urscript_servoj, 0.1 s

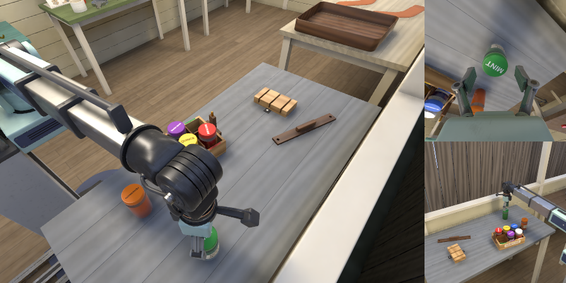R joints 86 96 162 162 0 -96 -29, 106 -777 122, 0 0 -100, -84 -55 0, 78. Torso joints 601. Base. Camera 10 -925 621, 46 46 -76, 66 -75 -6
servoj([1.4995, 1.6717, 0.162, 0.162, 0.0018, -1.6745, -0.5093])
rq_move(49)
set_torso([0.601])
set_base([0.000, 0.000, 0.0000])

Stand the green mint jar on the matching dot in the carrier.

servoj([1.5000, 1.6349, 0.161, 0.161, 0.0033, -1.6362, -0.5098])
set_base([0.000, 0.000, 0.0001])
